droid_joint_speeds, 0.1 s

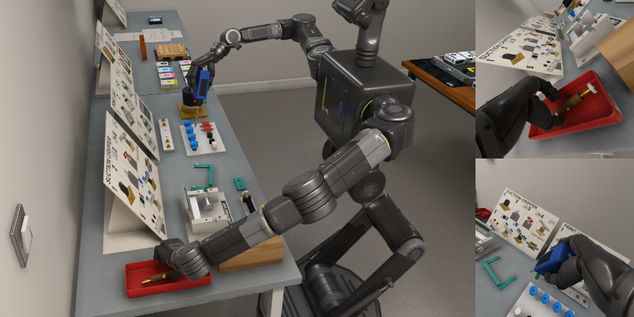R joints 73 102 -75 110 118 -35 -12, 407 -431 282, 22 32 -92, 94 17 28, 36, tips 16 20 124, 24 71 125, 7 71 125, -10 43 56, -22 42 51. L joints 81 31 -125 44 1 50 63, 605 215 45, 22 -21 -95, -17 95 -25, 35, tips 15 -19 125, 24 -69 126, 6 -69 126, -10 -40 65, -21 -39 58. Torso joints 342. Base. Camera 643 1067 964, -21 -81 -55, -97 24 2

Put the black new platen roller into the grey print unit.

[0.00, 0.00, 0.00, -0.01, 0.01, 0.00, -0.01, 0.78, 0.000, 0.000, 0.000, 0.000, 0.000, 0.000, 0.000, 0.000, 0.000, 0.000, 0.000, 0.000, 0.000, 0.000, 0.000, 0.68, 0.41, -0.20, 1.10, -0.18, -0.57, 0.46, 0.66, 0.000, 0.000, 0.000, 0.000, -0.023, 0.000, 0.000, -0.015, -0.001, 0.000, 0.000, 0.000, 0.000, 0.000, 0.000, 0.000, 0.000, 0.000, 0.00]
